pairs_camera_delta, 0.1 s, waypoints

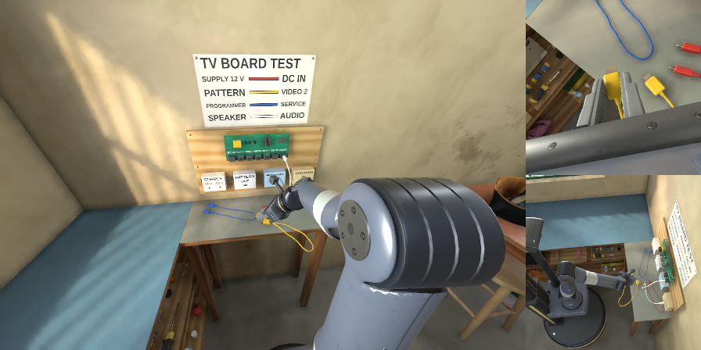R -5 148 658, -59 44 68, 50 -46 73, 20. Base. Head -8 32. Camera 1358, 0 -85 -53

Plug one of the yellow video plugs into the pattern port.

position x=-4 y=-8 z=+3 rotation rx=+0.0 ry=+4.1 rz=+2.5 grip=-20 | base forward=+0 left=-1 turn_left=+0.0 | head pan=+0.4 tilt=+0.2
